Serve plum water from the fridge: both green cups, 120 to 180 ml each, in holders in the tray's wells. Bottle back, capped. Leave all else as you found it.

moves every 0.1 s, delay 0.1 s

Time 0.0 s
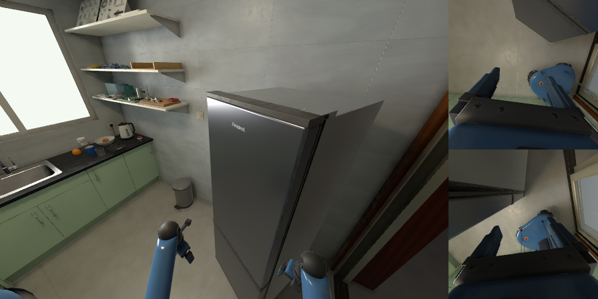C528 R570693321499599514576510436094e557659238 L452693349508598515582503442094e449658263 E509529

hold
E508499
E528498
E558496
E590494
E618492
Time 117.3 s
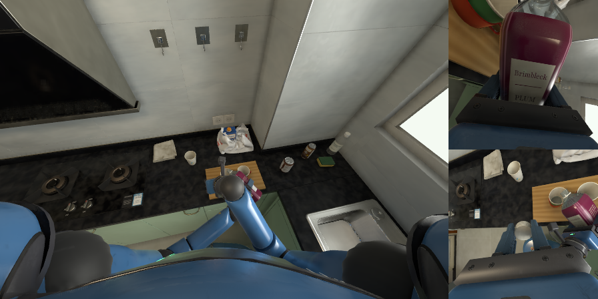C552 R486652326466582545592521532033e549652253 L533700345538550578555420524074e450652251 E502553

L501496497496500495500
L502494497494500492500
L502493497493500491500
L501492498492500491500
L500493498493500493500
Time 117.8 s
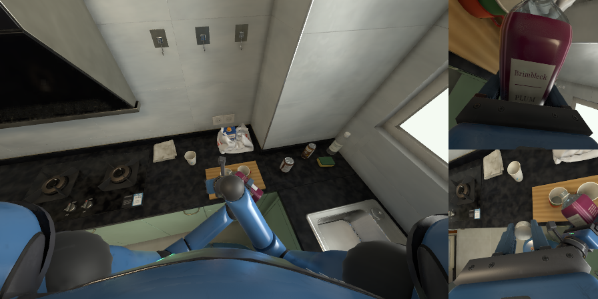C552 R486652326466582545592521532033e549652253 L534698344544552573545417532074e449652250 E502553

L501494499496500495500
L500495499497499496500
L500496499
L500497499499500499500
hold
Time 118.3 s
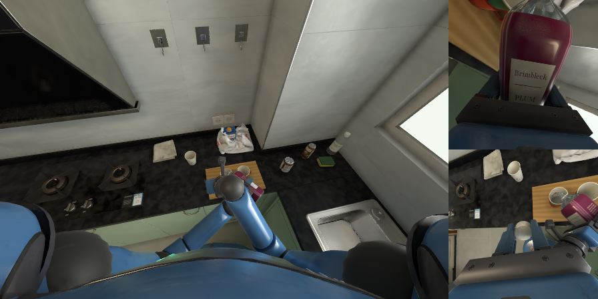C552 R486652326466582545592521532033e549652253 L534696344548554570538416539073e448652250 E502553

hold
L500499499500500500500
hold
L500498500
hold
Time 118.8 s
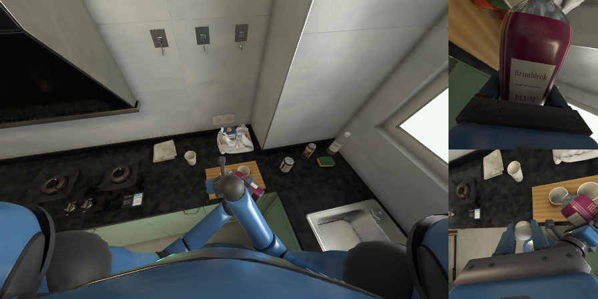C552 R486652326466582545592521532033e549652253 L534696344548554569538416539073e448652250 E502553

L499498499
L499498499500500499500
hold
hold
L500498499499500500500
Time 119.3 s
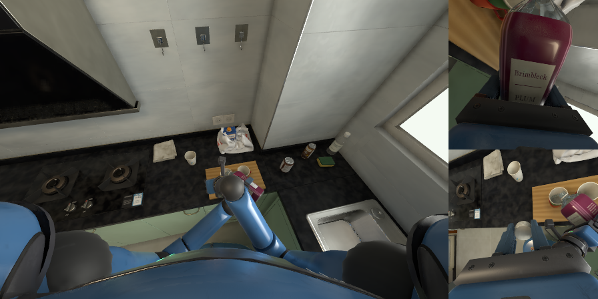C552 R486652326466582545592521532033e549652253 L534695344549554569537416540073e448652250 E502553

hold
hold
L500498500
hold
hold
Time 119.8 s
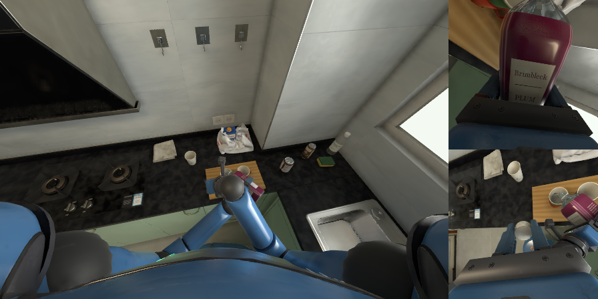C552 R486652326466582545592521532033e549652253 L534695344549554568537416540073e448652250 E502553

L499498499500500499500
hold
hold
L500498500
L500498500500500500500
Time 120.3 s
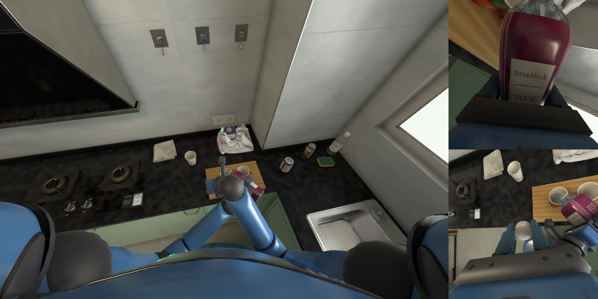C552 R486652326466582545592520532033e549652253 L534695344549554568536416541073e448652249 E502553

hold
L500498499
L500498499500500500500
hold
hold
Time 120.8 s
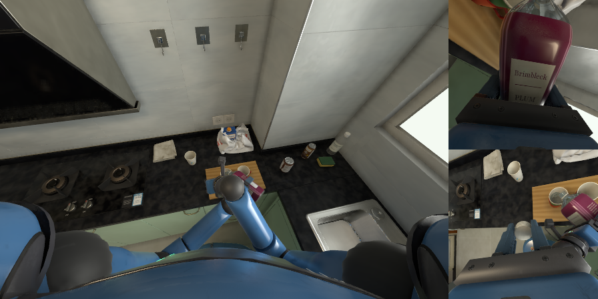C552 R486652326466582545592521532033e549652253 L534695344549554568536416541073e448652250 E502553

L499498500499500499500
hold
L500498499
hold
L500499499
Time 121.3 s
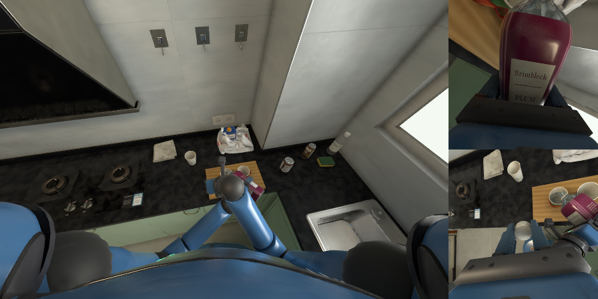C552 R486652326466582545592520532033e549652253 L534694344550554567535416542073e448652249 E502553

L500502500502500502500
L500504500504500505500
L500505499506500507500
L499505500507500507500
L499505500507500507500
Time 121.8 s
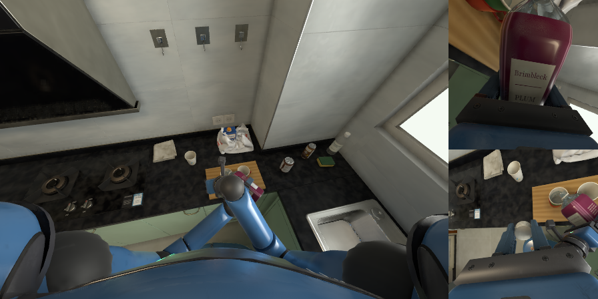C552 R486652326466582545592520532033e549652253 L534697344546553571542417536073e448652250 E502553

L499503500505500506500
L499502499
hold
hold
hold
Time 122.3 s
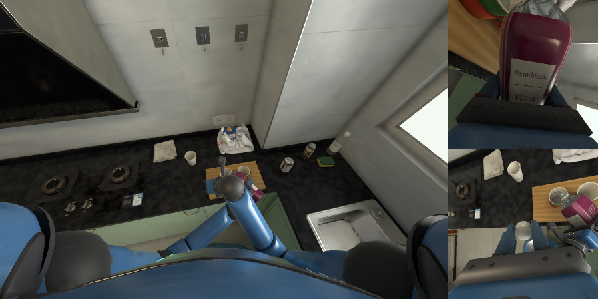C552 R486652326466582545592521532033e549652253 L534698344542552574547418531073e449652250 E502553

L500498500
L500498500501500500500
hold
hold
hold
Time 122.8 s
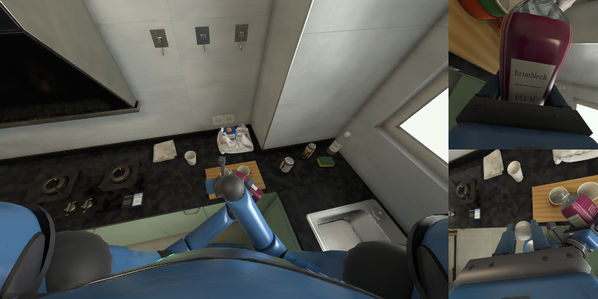C552 R486652326466582545592521532033e549652253 L534698344542552575547417531073e449652250 E502553

hold
hold
hold
hold
hold
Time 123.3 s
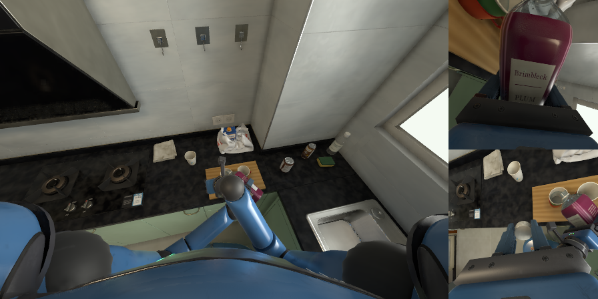C552 R486652326466582545592520532033e549652253 L534698344542552575547417531073e449652250 E502553

hold
hold
hold
hold
hold
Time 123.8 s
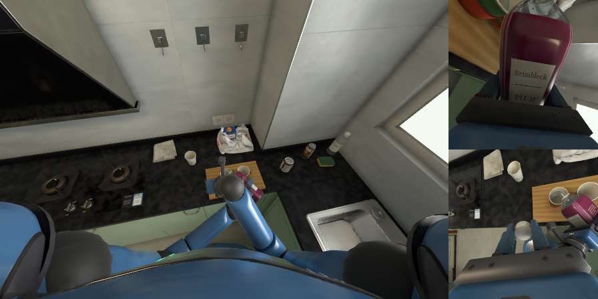C552 R486652326466582545592520532033e549652253 L534698344542552575547417531073e449652250 E502553

hold
hold
hold
L511494502
L522488504
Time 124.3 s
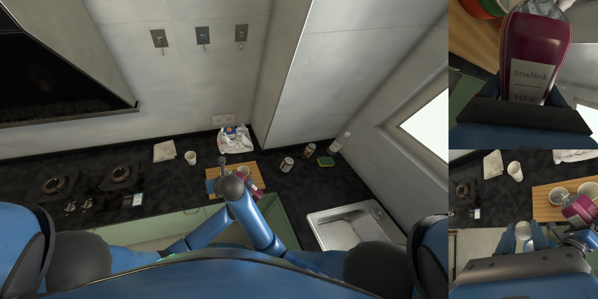C552 R486652326466582545592520532033e550652253 L534698344542552575547417531073e449652250 E502553

L532487506501501501500
L538490507
L539499507
L535508507
L528511505
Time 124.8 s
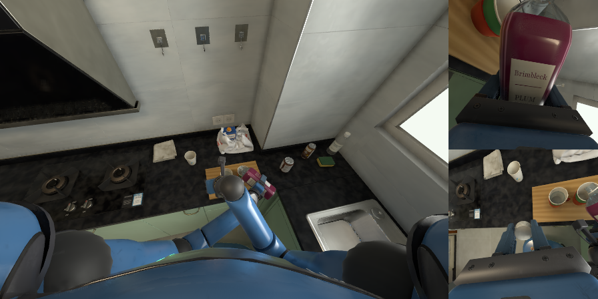C552 R486652326466582545592520532033e549652253 L553695349542551575548417529073e462650259 E502553

L520509503
L510505500
hold
hold
hold
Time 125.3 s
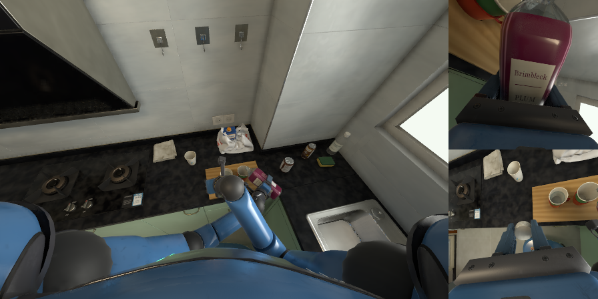C552 R486652326466582545592521532033e549652253 L561699350542551575548417530073e471648264 E502553

hold
hold
hold
hold
hold
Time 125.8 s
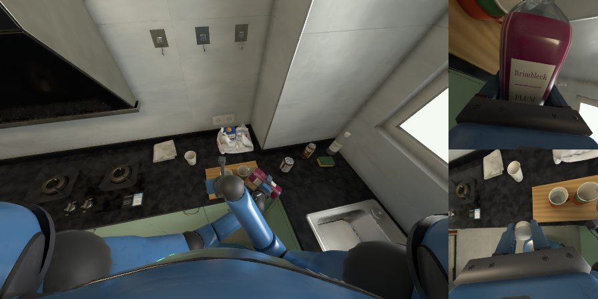C552 R486652326466582545592521532033e549652253 L560699350542551575548417530073e471648264 E502553

hold
hold
hold
hold
hold
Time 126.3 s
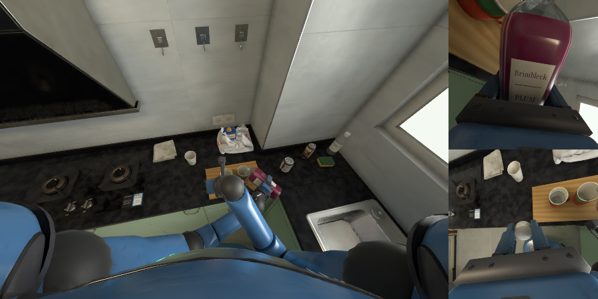C552 R486652326466582545592521532033e549652253 L561699350542551575548417530073e471648264 E502553

hold
hold
hold
hold
hold
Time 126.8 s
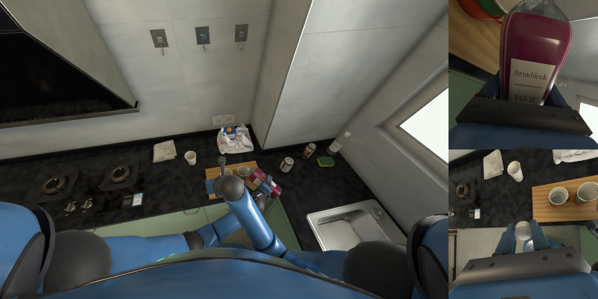C552 R486652326466582545592521532033e549652253 L561699350542551575548417530073e471648264 E502553

hold
hold
L500495499497500497500
L500492499493500493500
L500493499493500493500
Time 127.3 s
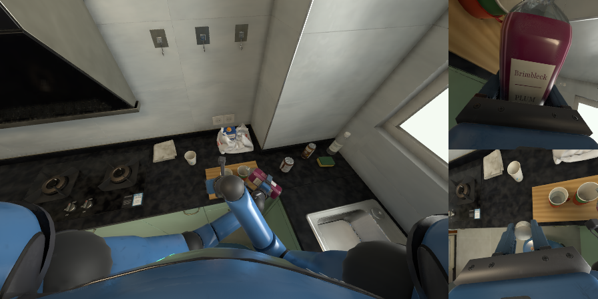C552 R486652326466582545592521532033e549652253 L561698350544552573545417532073e470648264 E502553

L500494499495500494500
L500494499496500495500
L500493499496500496500
L500494499497500497500
L500496500499500498500
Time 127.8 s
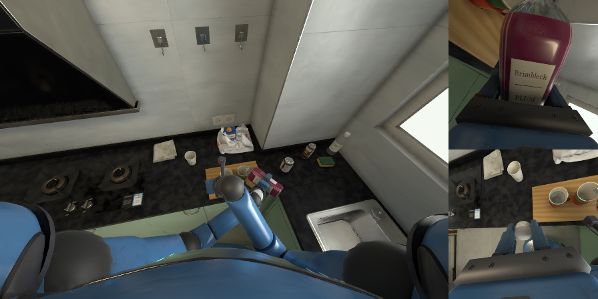C552 R486652326466582545592521532033e549652253 L561695350549555568537416541073e468649264 E502553

L500497500
L499498499500500499500
L499498499
hold
L500498500499499500500
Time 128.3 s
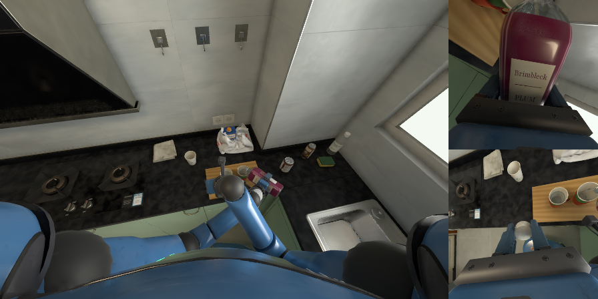C552 R486652326466582545592521532033e549652253 L561694350551554567535416541073e467649264 E502553

hold
hold
hold
hold
hold
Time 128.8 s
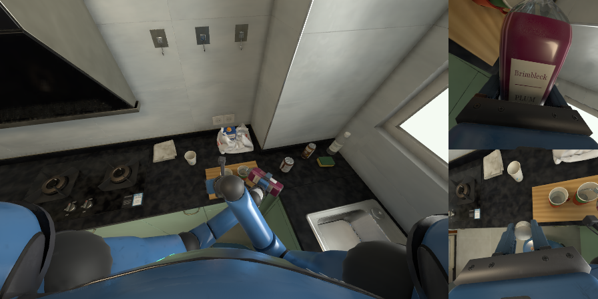C552 R486652326466582545592521532033e549652253 L561694350550555567534416543073e467649264 E502553

L500498499500500499500
hold
L499498500
hold
hold
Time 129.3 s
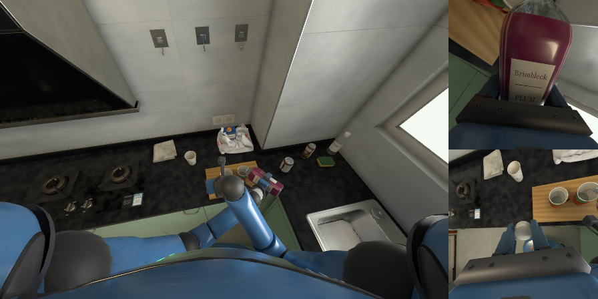C552 R486652326466582545592521532033e549652253 L561694350551554567534416543073e467649264 E502553

L500498499499500500500
hold
hold
hold
L500498500500500499500
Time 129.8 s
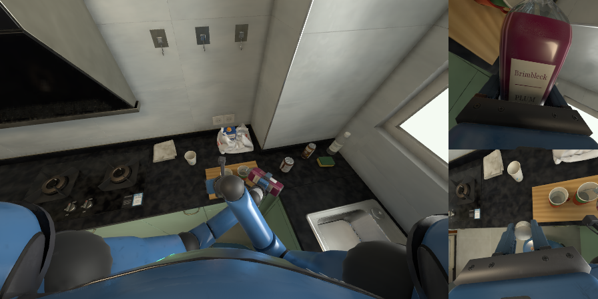C552 R486652326466582545592521532033e549652253 L561693350551555566533416544073e467649264 E502553

hold
hold
hold
L499498499
hold
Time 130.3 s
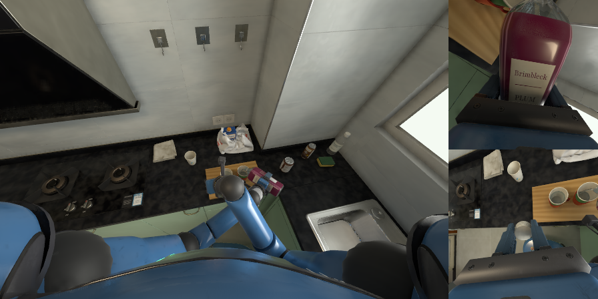C552 R486652326466582545592521532033e549652253 L561693350551555566533416544073e467649264 E502553

hold
L500499500499500499500
hold
L500498500
hold
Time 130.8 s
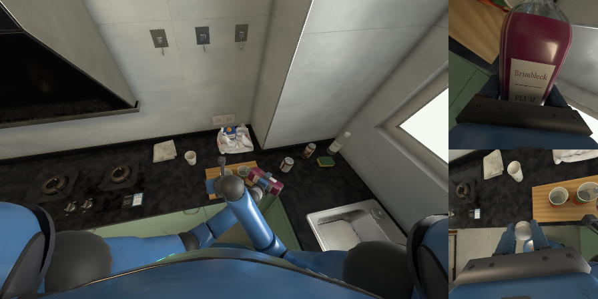C552 R486652326466582545592521532033e549652253 L561693350552555566532416545073e467649264 E502553

L500498499
hold
hold
hold
L499498500500500499500
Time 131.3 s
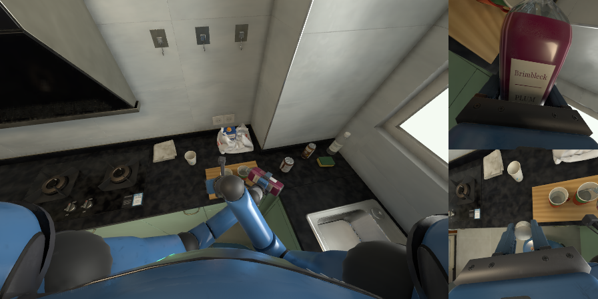C552 R486652326466582545592521532033e549652253 L561693350552555566532416545073e467649264 E502553

hold
hold
L500499499
L500501499501501501500
L500503499502501503500
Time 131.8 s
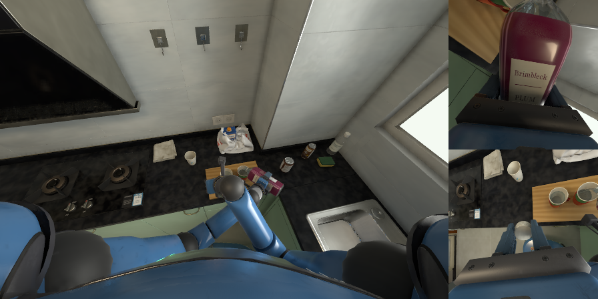C552 R486652326466582545592520532033e549652253 L561692350552554566531416545073e467649264 E502553

L500504499503500504500
L501504499505500505500
L500506500506500507500
L499507500507500508500
L500505500505500505500
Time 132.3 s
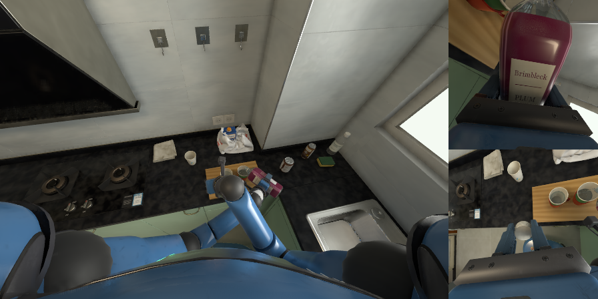C552 R486652326466582545592520532033e549652253 L561696350547554570540416538073e468649264 E502553

L500502499503500503500
L499500499
hold
hold
L500499500
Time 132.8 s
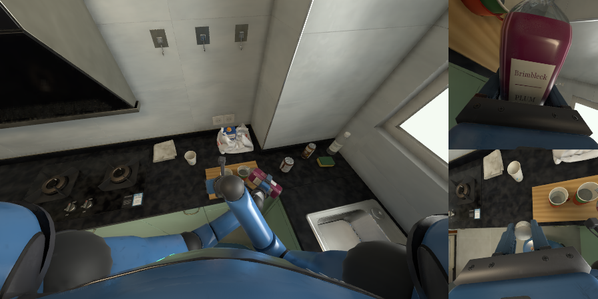C552 R486652326466582545592521532033e549652253 L561697350545553572544417534073e469648264 E502553

hold
hold
hold
hold
hold
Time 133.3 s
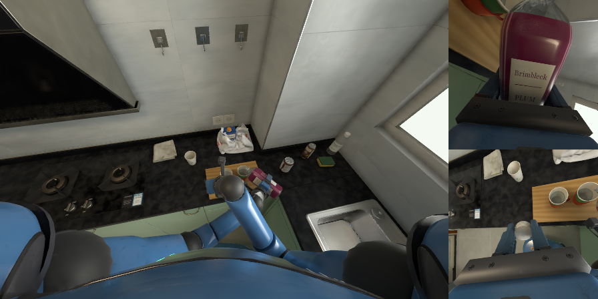C552 R486652326466582545592521532033e549652253 L561697350545553572544417534073e469648264 E502553

hold
hold
hold
hold
hold
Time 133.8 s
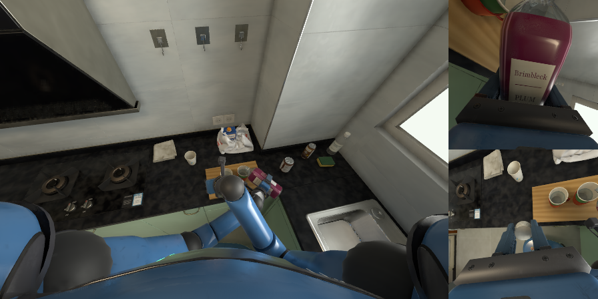C552 R486652326466582545592521532033e549652253 L561697350545553572544417534073e469648264 E502553

hold
hold
hold
hold
hold
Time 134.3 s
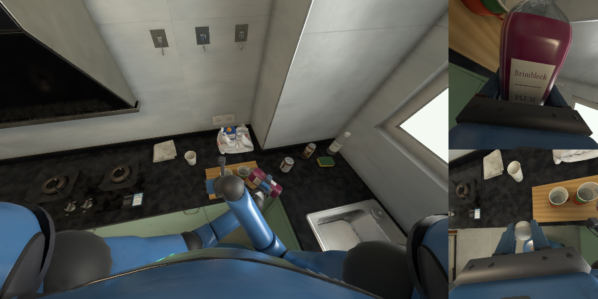C552 R486652326466582545592521532033e549652253 L561697350545553572544417534073e469648264 E502553

hold
hold
hold
hold
hold
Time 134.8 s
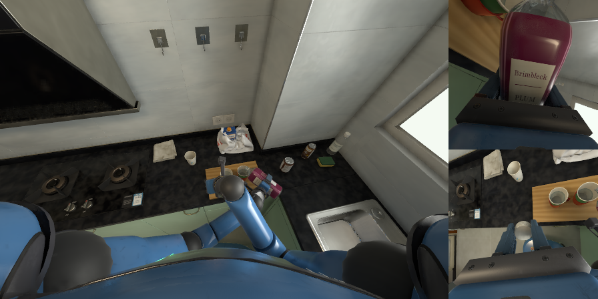C552 R486652326466582545592521532033e549652253 L561697350545553572544417534073e469648264 E502553

hold
hold
hold
L500495499496499496500
L501491498493499492500
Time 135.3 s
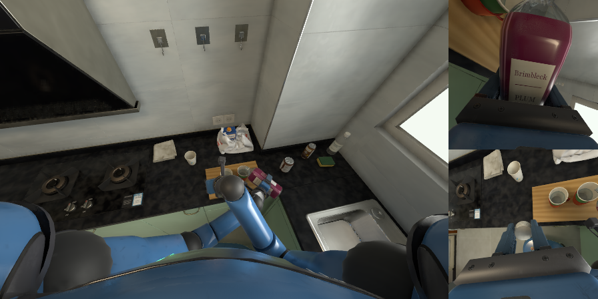C552 R486652326466582545592521532033e549652253 L561697350545553572543417535073e469648264 E502553

L500491499493500492500
L499493500495500494500
L500493500496500495500
L500494500496500496500
L500494500497500497500
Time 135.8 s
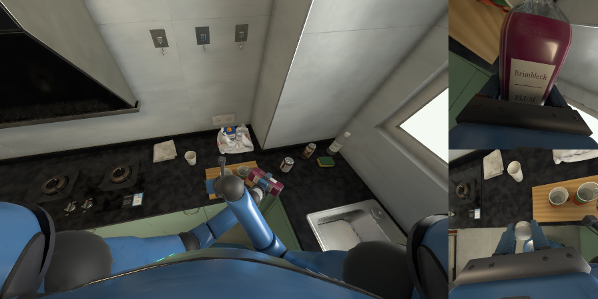C552 R486652326466582545592520532033e550652253 L561693350552555566532416545073e467649264 E502553

L499496500498500498500
L499497500499500499500
hold
L500499500500500500500
L500499499
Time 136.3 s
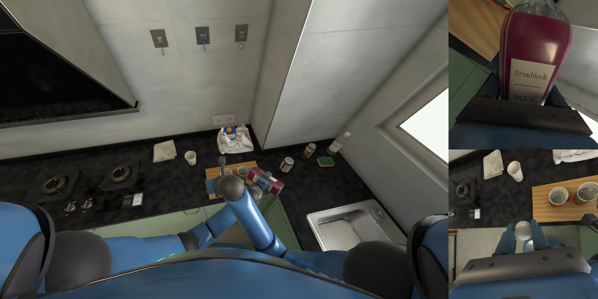C552 R486652326466582545592520532033e549652253 L561692350554555564529417547073e466649264 E502553

L500500499501500500500
L500501499502500502500
L500503499503500504500
L500505499505500505500
L500508499506500506500
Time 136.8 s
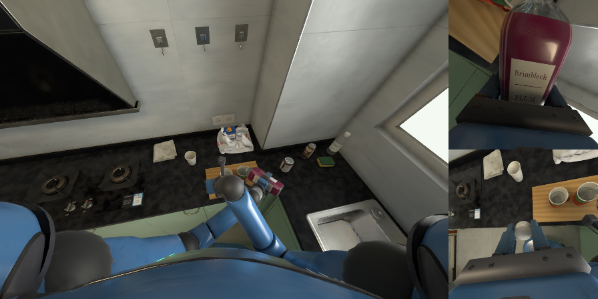C552 R486652326466582545592520532033e549652253 L561693350551555566532416545073e467649264 E502553

L500508500507500507500
L500506500506500506500
L500503500504500504500
hold
L499500499500500501500
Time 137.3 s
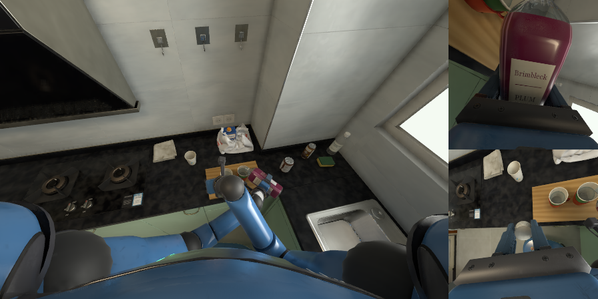C552 R486652326466582545592521532033e549652253 L561697350546553571541416536073e469648264 E502553

hold
hold
hold
hold
hold
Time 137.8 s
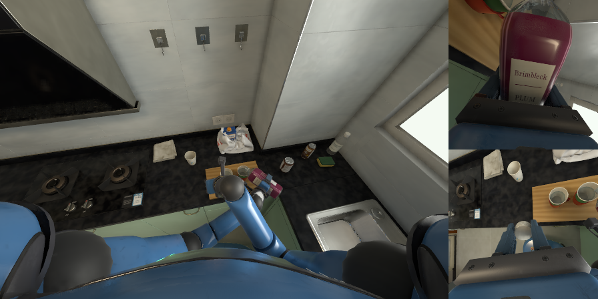C552 R486652326466582545592520532033e549652253 L561697350546553571541416536073e469648264 E502553

hold
hold
hold
hold
hold
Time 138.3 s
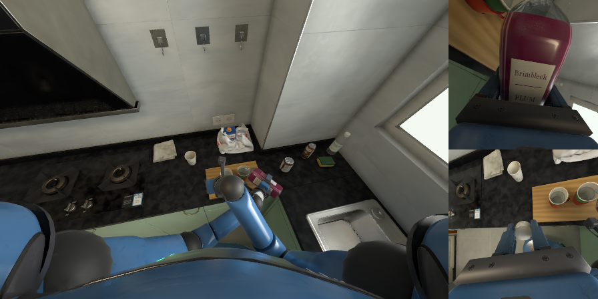C552 R486652326466582545592520532033e549652253 L561697350546553571541416536073e469648264 E502553

hold
hold
hold
hold
hold
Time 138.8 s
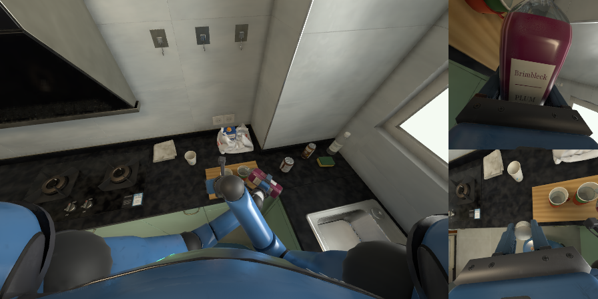C552 R486652326466582545592521532033e549652253 L561697350546553571541416536073e469648264 E502553

hold
hold
hold
hold
hold
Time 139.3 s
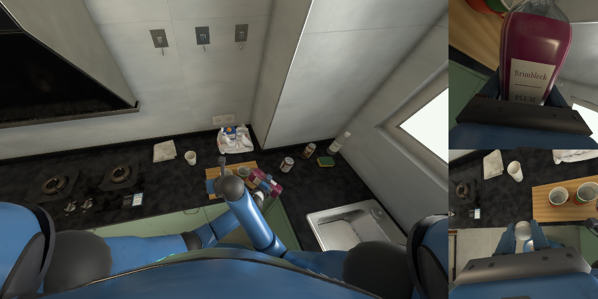C552 R486652326466582545592521532033e549652253 L561697350546553571541416536073e469648264 E502553

hold
hold
hold
hold
hold
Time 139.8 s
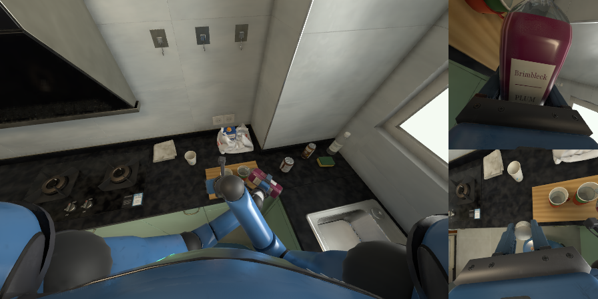C552 R486652326466582545592521532033e549652253 L561697350546553571541416536073e469648264 E502553

hold
hold
hold
hold
L490495499504500504500
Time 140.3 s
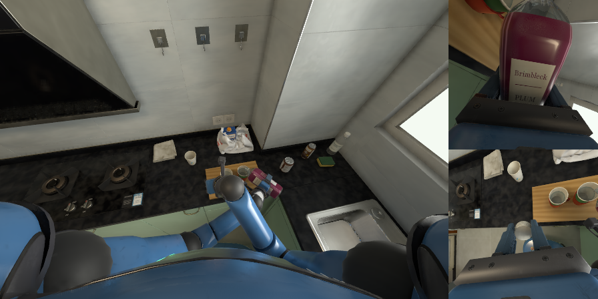C552 R486652326466582545592521532033e549652253 L561697350546553571541416536073e469648264 E502553

L479490497507500508500
L470489496510501510500
L465490497512501512500
L464494498512500513500
L465498499512499513500
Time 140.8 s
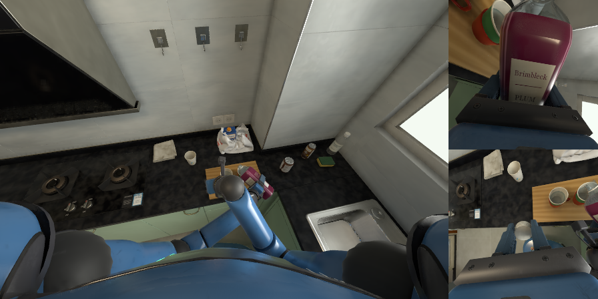C552 R486652326466582545592521532033e550652253 L547692348537549579556421522073e460651258 E502553

L466501500513500513500
L467502500513500513500
L468501498512500513500
L470498497512500513500
L470496497513500513500
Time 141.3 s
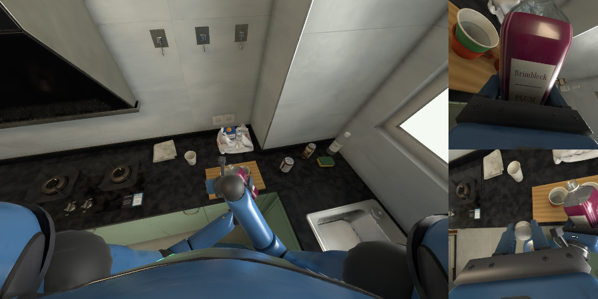C552 R486652326466582545592521532033e549652253 L528693347526537589576435505073e450652251 E502553

L471496497513499513500
L472495496512499513500
L473495496512500513500
L473494497513499513500
L473494497513498513500
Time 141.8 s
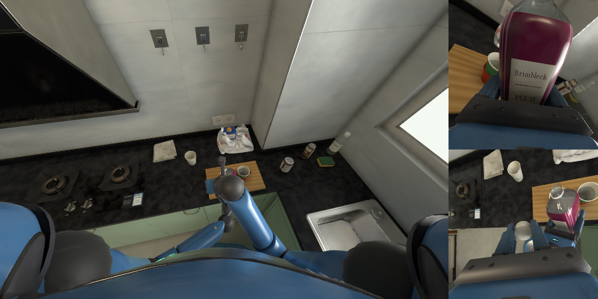C552 R486652326466582545592521532033e549652253 L512691346518520596590457492073e441652245 E502553

L474494498513497513500
L475494500513496512500
L476494501513495511500
L476494502513494511500
L477495503513494511500
